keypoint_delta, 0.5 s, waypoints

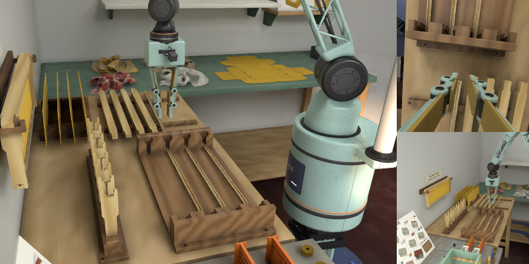R -97 511 1253, 1 100 -3, -96 0 -29, 22. Base. Camera 621, 2 42 91, 100 -4 0

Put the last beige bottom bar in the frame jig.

R449518688499500507499501508 B500500500
